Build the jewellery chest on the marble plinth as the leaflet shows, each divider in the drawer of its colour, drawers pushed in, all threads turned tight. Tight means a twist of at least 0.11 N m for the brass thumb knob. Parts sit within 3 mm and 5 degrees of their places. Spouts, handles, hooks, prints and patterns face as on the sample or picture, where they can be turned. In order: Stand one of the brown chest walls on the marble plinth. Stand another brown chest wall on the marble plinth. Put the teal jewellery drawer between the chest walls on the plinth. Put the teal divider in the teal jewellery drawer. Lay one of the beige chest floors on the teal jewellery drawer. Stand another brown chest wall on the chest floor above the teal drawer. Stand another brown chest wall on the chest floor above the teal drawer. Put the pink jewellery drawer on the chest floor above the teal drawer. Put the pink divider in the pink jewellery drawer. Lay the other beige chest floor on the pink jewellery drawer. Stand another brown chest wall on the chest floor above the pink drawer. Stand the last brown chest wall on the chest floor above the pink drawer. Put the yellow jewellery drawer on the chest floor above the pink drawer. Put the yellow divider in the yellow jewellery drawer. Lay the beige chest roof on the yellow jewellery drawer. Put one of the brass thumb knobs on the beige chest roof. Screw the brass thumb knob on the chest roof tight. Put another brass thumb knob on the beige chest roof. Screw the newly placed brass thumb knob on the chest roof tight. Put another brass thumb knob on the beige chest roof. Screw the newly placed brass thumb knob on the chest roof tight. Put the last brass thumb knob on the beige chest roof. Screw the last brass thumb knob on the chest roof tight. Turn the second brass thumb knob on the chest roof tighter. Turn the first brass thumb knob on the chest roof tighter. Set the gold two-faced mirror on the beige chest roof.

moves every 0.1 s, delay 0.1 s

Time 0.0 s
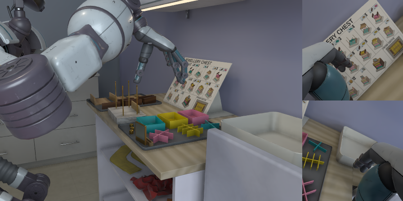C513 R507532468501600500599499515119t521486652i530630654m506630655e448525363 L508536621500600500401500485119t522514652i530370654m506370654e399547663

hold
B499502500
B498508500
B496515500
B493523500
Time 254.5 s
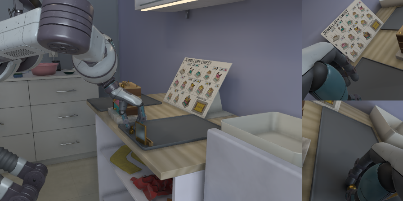C513 R480588519501600501600499499008t522545653i533573654m509573654e451494411 L432530650506600500400506508028t522466653i534417655m509418654e307518700

R498464515500479500500t500510497e486479488
R498451520501472500500e481484482
R497444523501467501500t500511496e480488480
R498440525501464501500t500513496i499494498m499492497e482488483
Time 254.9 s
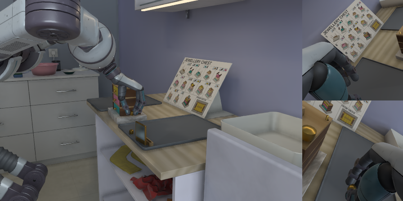C513 R479572526501600501595498531008t522545653i533573654m509573654e446486406 L432530650506600499400506508028t522466653i534417655m509418654e307519700

R499439525501463500500e487492488
R499445526502462501500i499493498
R499451526502463501500
R499461526502463501500i499494498
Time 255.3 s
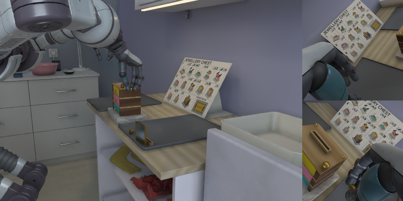C513 R478546537501600501562499578007t522545653i533572654m508573654e441481402 L432529650506600500400506508028t522466653i534417655m509418654e307518700

R498471526502463501500
R498483526502463501500e519508520
R498491525501463501500t500511496i499495498m500494497
R498497526501463501500
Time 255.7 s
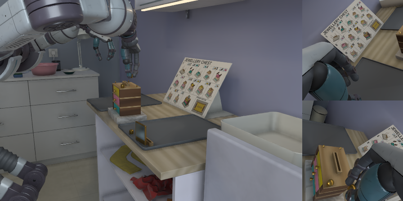C513 R477538546500600502521498598007t521545653i533572654m508573654e446482407 L432530650506600500400506508028t522466653i534417655m509418654e307518700

R498500526501463502500e531525535
R498502526501463502500t500513496m500493497e531522541
R497501526501463501500t501515495i499494498m500492497e530519546
R497501526500463501500t501516495i499493498e529518551
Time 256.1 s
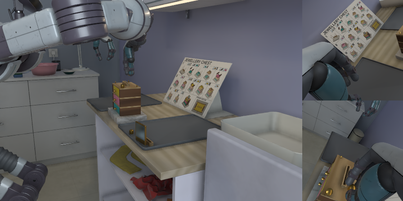C513 R476537557498600503470497595007t521545653i533572654m509573654e457490421 L432529650506600500400506508028t522466653i534417655m509418654e307519700

R497501526500463501500m500491496e527515555
R498501527500463501500t500515495e524514557
R498501526500463501500t500514495m499491496e521509561
R497501526499464500500t500513496i499494498m499492497e518508564
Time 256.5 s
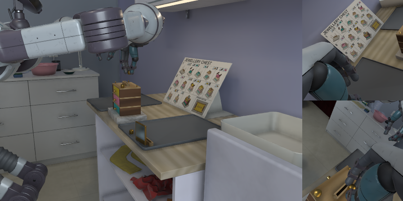C513 R475538567496600502426496567007t521545653i534572654m509573654e468496442 L432529650506600500400506508028t522466653i534417655m509418654e307518700

R497500526499464500500e514505565
R497501526499463500500t500512496i499495498e510504565
R497502526499463500500e506496567
R497508526499463500500t500511497m500493497e502495565
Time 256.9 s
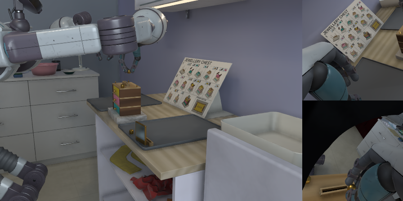C513 R474538577495600500403496522007t521545653i534572654m509573655e474499467 L432530650506600500400506508028t522466653i534417655m509418654e307518700

R497512526499464500500e499498563
R498516523499468500500e497502555
R498517519499473499500e495497544
R499515514499479499500e494489533
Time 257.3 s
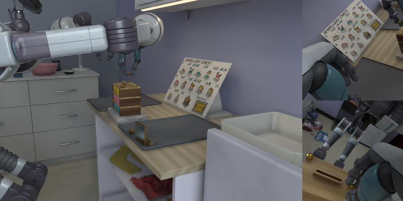C513 R473543587495600498403494475007t521545653i534572654m509573655e474499492 L432530650506600500400506508028t522466653i534417655m509418654e307519700

R499513510499485499500t500511497i499496499m500494497e494485524
R499509505499492499500e496489512
R500503502t500509497i499497499
Rt500507498i499498499m499495498
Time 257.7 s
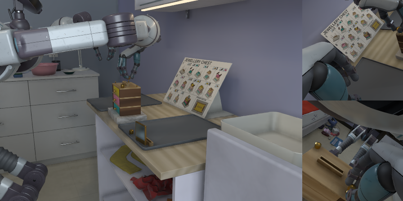C513 R472547591496600496410495457008t521545653i534572654m509573655e472495502 L432530650506600500400506508028t522466653i534417655m509418654e307519700

Rt500506498
hold
R500502500t500507498m500495498
R501504500500500499500t500508498
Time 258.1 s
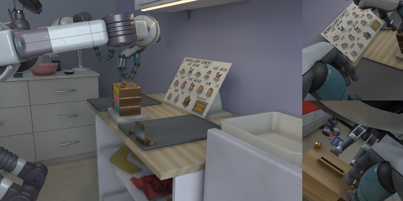C513 R472547591497600496410495457008t521544653i534572654m508573654e472494502 L432530650506600500400506508028t522466653i534417655m509418654e307519700

R501505500t501509497i499497499
R500505500
R500505500
R500506500i499496499m500494497
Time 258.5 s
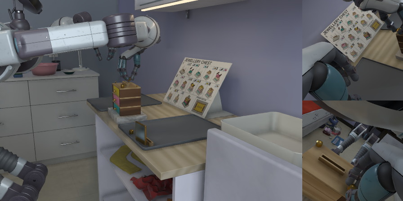C513 R473549591497600496410496457008t522545653i533573654m509573654e472495502 L432530650506600500400506508028t522466653i534417655m509418654e307519700

R501507500t500511497i499495499m500493497
R501505500t500513496i499493498m500492497
R500500500t500515495i499491497m499490496
R501500500t500514495
Ri498492497
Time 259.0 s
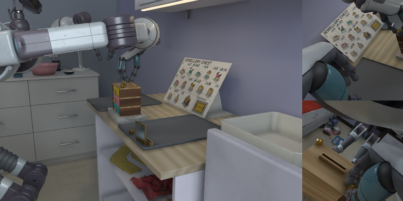C513 R472551591497600496410496457007t522546653i534573654m509573654e472497502 L432529650506600500401506508028t522466653i534417655m509418654e307519700

Rm500491496
hold
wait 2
R501500500499504500500
R501500500500509500500t500513496i499493498
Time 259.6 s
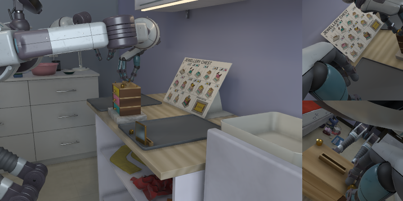C513 R472551591497600496410496457007t521546652i533573654m509573654e472497502 L432529650506600500401506508028t522466653i534417655m509418654e307519700

R501501499500518500500
R500501499500527500500e504501475
R500501498501540500500t501512496m500492497e505498459
R499501498501552500500e504497441
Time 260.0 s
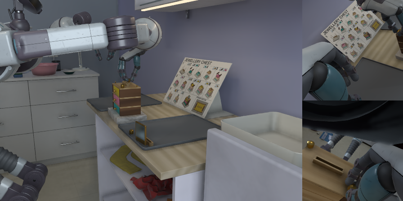C513 R472551591497600496402496479007t521546653i534572654m509573654e473497497 L432530650506600499401506508028t522466653i534417655m509418654e307519700

R499500497501560500500t500511496i498494498m500493497e501495429
R499500498501561500500e496488428
R499501498502559500500i499495498m499494497e490479432
R499501498502556500500e486469442
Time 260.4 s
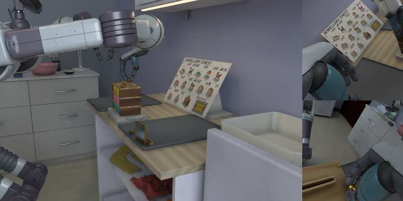C513 R472551590496600499416497554007t521545653i533572654m509572654e473494472 L432530650506600499401506508028t522466653i534417655m509418654e307519700

R499500499502550500500t501514496i499494498m499493497e483461456
R499500500503541500500t502516495i498493497m500491496e482457471
R499500500503534500500t502517494i498492497
R499500500502532500500t502517495i498493498e476441497
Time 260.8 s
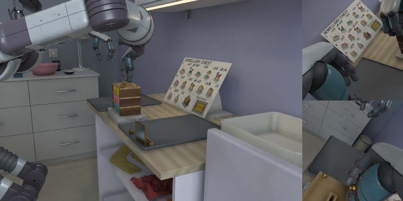C513 R472550590497600503470496595007t521545653i534571654m509572654e467478454 L432529650506600499401506508028t522466653i534417655m509418654e307519700

R499500501501529500500m499492497
R499500501501525499500e471437518
R499500501500523499500t501515495i499493498e471443524
R500500501500522500500t501514496i499494498m500494497e470446529
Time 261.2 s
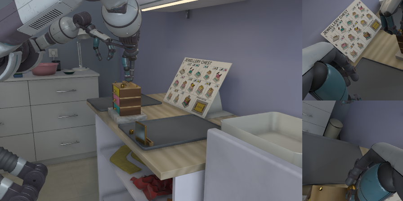C513 R471550590499600506510494599007t521545653i533571654m509572654e457454456 L432529650506600500400506508028t522466653i534417655m509418654e307519700

R500500501500520500500t501512496i499495498e474457528
R499500501500519500500t501511497m500495498e484475518
R499501501500520500500t501510497i499496498e497496506
R499501501500525500500m500495498e511516495
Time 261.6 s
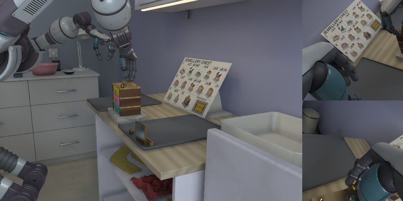C513 R471550590500600506538494592007t521544653i533571654m509572654e448438465 L432530650506600500400506508028t522466653i534417655m509418654e307519700

R500501501500530499500e520529493
R500500501500533499500t502511497
R500500502500540499500
R499500503500547500500t501512496i498494498m500494497e497489548
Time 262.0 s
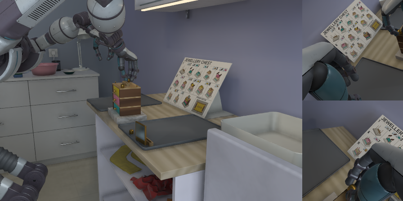C513 R470551590502600506570494571007t521545653i534572654m509572654e452445465 L432530649506600500400506508028t522466653i534417655m509418654e307519700

R500500503500554500500e491484563
R500500503499558500500e487485574
R500500503498559499500t501513496e493498571
R500500503498556499500t502515495m499494497e512527556
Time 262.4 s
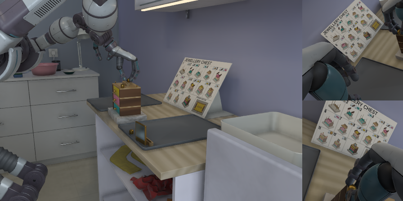C513 R470551590505600505600495507007t521544653i533572654m509572654e450440486 L432529650506600500400506508028t522466653i534417655m509418654e307519700

R501501502499554500500m499493497e517537546
R502501502499552501500i499494498e519542538
R501500502499550501500t503516495i499494498m500492497e523551530
R501500502498544501500e526558520
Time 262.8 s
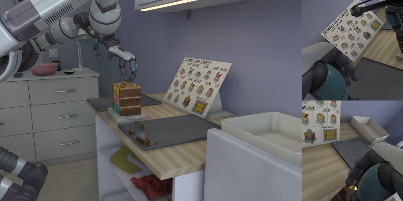C513 R471551591507600501576496436007t520544653i533571654m508572654e455451505 L432529650506600500400506508028t522466653i534417655m509418654e308519700

R501501501498537501500
R501500500499528501500e503516516
R500500500499519501500t502514496e494495513
R500500500500511501500e492489510
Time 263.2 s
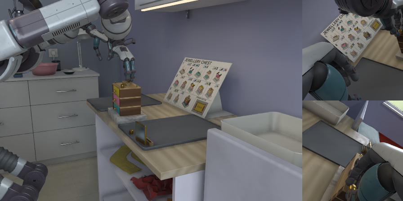C513 R471551591506600497533496406007t521545653i533571654m509572654e461466512 L433530650506600500400506508028t522466653i534417655m509418654e307519700

Rt502513496m500493497
Rt502512496i499494498m500494497
Rt502509497i499496499m500495498
R500500500499500500500t501507498i499497499m500496498
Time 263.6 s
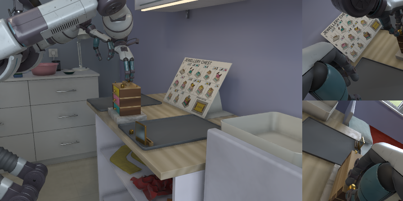C513 R471551591505600497524496403007t521545653i533572654m509572654e459463514 L432530650506600500400506508028t522466653i534417655m509418654e307519700

R501500500499499501500t500503499i500498499m500498499
R501499500500497502500t500501500i500499500m500499500e505508496
R501498500500495503500t500499500i500501500m500501500e508513494
R500498499500494504500e508513493
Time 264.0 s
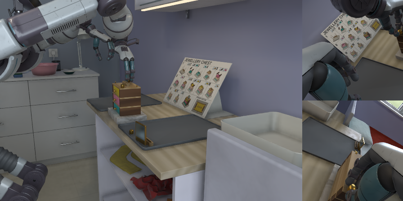C513 R471551591504600496525495403009t521544653i534573654m509573655e460464514 L432530650506600499401506508028t522466653i534417655m509418654e307519700

R500498500499488504500t500499500i500501500e508512490
R499498500499481503500t500499500i500502500m500502500
R499499499500467502500t500495500i500505500m500505500
R498499498500453501500i500505500m500505500
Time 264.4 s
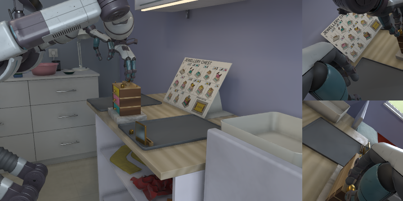C513 R471550591499600495542496409013t521542653i534574654m509575654e463469510 L432530650506600499400506508028t522466653i534417655m509418654e307519700

R498499498500444500500m500503500e503488462
R498499498500441500500i500501500e507496450
R499500498501440500500
R499501497501440500500e509510432
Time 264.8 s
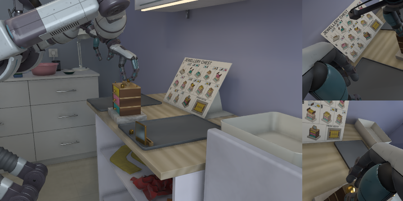C513 R471549591502600494591496460022t521537653i534579654m509579655e464466496 L432530650506600499401506508028t522466653i534417655m509418654e307519700

R500500497502441501500e505511429
R499500497502443501500
R500499497502446501500e501522434
R501500498502451501500e499522445
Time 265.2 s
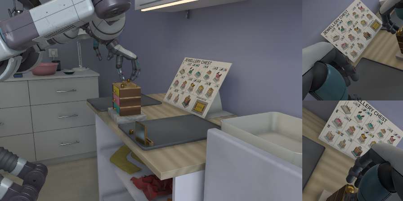C513 R470549590506600497591496540022t521537653i534579654m509580655e467470470 L432529650506600499401506508028t522466653i534417655m509418654e307519700

R502500498502455501500
R501501499502459501500e498518466
R501500499501463501500
R502499500501466501500
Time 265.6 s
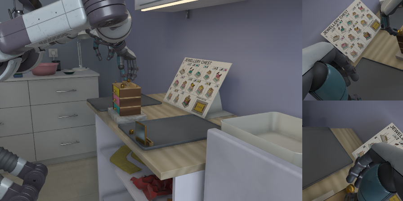C513 R471549589507600501548496587022t521537653i534579654m509579655e467478452 L432530650506600499401506508028t522466653i534417655m509418654e307519700

R502501500501467502500
R502501500501467502500
R502501499500466502500
R501500500500465501500e509535508
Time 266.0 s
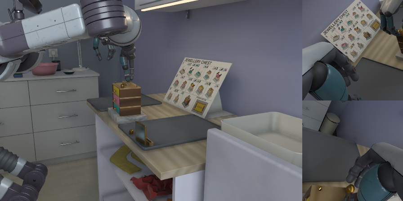C513 R471549589506600504497496600022t521537653i534579654m509580655e469491448 L432530650506600500401506508028t522466653i534417655m509418654e307519700

R501501501500465501500
R502500501500462501500
R501502501499457502500e511532534
R501500502499452502500
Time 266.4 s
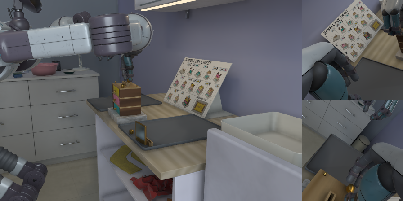C513 R472549589504600506455497589022t521537653i534579654m509580655e472501453 L432529650506600500400506508028t522466653i534417655m509418654e307518700

R501500503499447501500e510518559
R501499504499442501500e506508565
R500500504499440500500e503495571
R499499504498440500500e498490569
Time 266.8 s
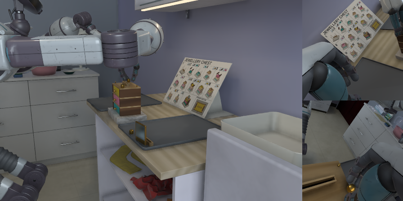C513 R473550589499600507407497536022t521537653i534579654m509580655e475510473 L433530650506600500400506508028t522466653i534417655m509418654e308519700

R499500503498441500500e495490565
R499500503498442500500e492479558
R498501503498447499500e488452547
R498500503498453498500e483431538 Le500500500
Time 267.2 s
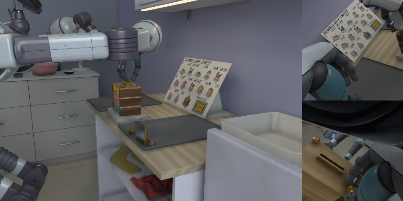C513 R472550590495600505411497455022t521537653i534579654m509580655e474505498 L432530650506600500400506508028t522466653i534417655m509418654e307519700

R498499501498458498500e480433531
R498501500499463499500e483453524
R500502500499471500500e488472516
R501501500499480500500e492482510
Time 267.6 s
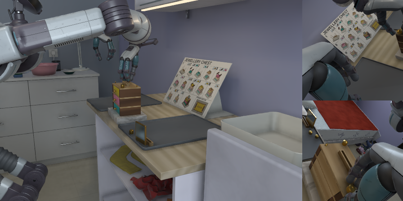C513 R471550591495600500453498412022t521537653i534579654m509580655e467482510 L432530650506600500400506508028t522466653i534417655m509418654e308519700

R500502500500488499500
R499501500500495499500
hold
hold
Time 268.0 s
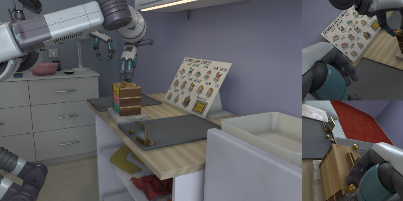C513 R472551591496600498472497404022t521537653i534579654m509580655e465477512 L432530650506600500400506508028t522466653i534417655m509418654e307519700

hold
R500499500t500504500i500498500m500496500
R500498500500501500500t500505500i500496500m500495500
R500498500500502500500t500505500m500495500
R500499500500503500500t500504500i500496500m500495500
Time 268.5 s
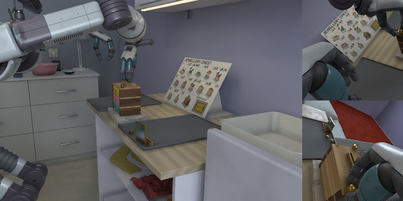C513 R472551591496600498471497404016t521540653i534577654m509576655e465477512 L432530650506600500400506508028t522466653i534417655m509418654e307519700

R500500500500504500500t500501500i500496500m500496500
R500500500500505500500t500499500m500499500
R501500500500510500500t501507498i499499499m500497498
R501500500500517500500t502515495i499496498m499494496e506514493
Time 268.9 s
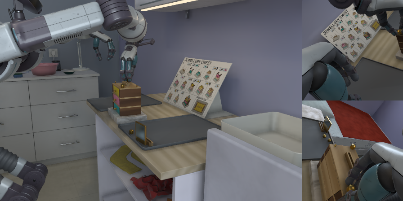C513 R472550591496600498466497406011t521541654i534573654m509573655e465478512 L432530650506600500401506508028t522466653i534417655m509418654e307519700

R501501499500530500500m499493497
R502501498500545500500t502514495i499495498
R502500497500555500500t502516495i499493498m500493498e509507465
R501500496501559501500t502518494i498491497m500492497e509501455
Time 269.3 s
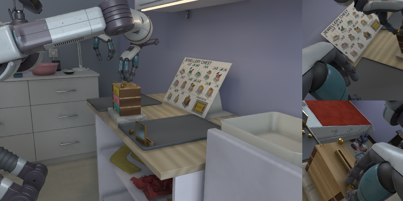C513 R472551591496600500432498427007t521545652i534573654m508571654e468483507 L432530650506600499401506508028t522466653i534417655m509418654e307519700

R501499496501560501500t502520493i498490497m500491496e507496445
R501499496501560501500i498491497e504493437
R500500497501560500500t502519493m500492496e500489435
R499500497501560500500t502518494i498492497e494482433
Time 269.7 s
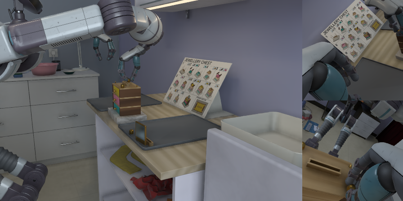C513 R472550590498600503400498502006t521545652i534573654m509571654e471482488 L432530650506600499401506508028t522466653i534417655m509418654e307519700

R499499497502560500500m499492496e487471437
R498500497502560500500t502517494e479457446
R498499498502555500500m499493497e473447463
R498499499502547500500m500493497
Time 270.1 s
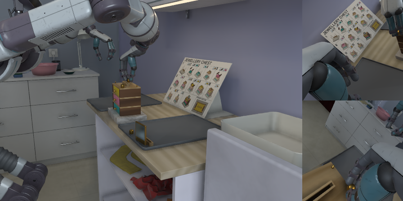C513 R472550590502600504435498576006t521546652i533574654m508571654e466470465 L432530650506600499401506508028t522466653i534417655m509418654e307519700

R499499499501540499500
R499499500501534499500e468445508
R499499500501530499500e468449517
R499499500501524499500e475462516
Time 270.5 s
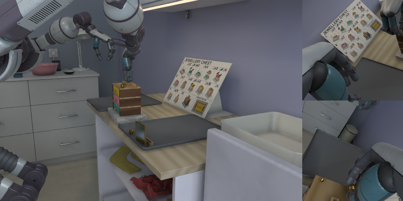C513 R472550589504600503489497599007t521546652i533574654m508571654e454447463 L432530650506600499401506508028t522466653i534417655m509418654e307519700

R499499500500518499500e484477510
R499499500500515500500e494492502
R499499500500514500500e497497500
R499499500500516499500e498498500
